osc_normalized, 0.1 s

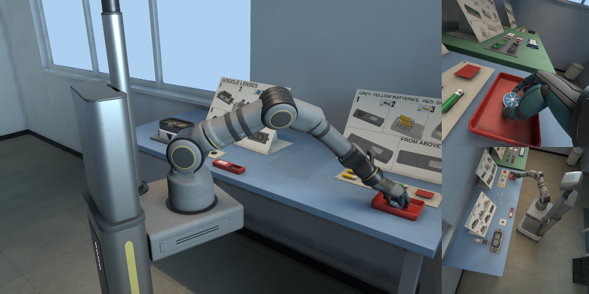R 620 -275 19, 52 7 -85, 13 -99 0, 22, tips 12 15 104, 13 63 105, 5 38 53. Base. Camera -319 -813 586, 47 80 -37, 86 -52 -2

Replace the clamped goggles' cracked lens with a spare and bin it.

[0.000, 0.000, 0.000, 0.000, 0.000, 0.000, 0.25, 0.000, -0.014, 0.000, 0.000, 0.013, 0.000, 0.000, -0.003, 0.019, 0.000, 0.000, 0.000]
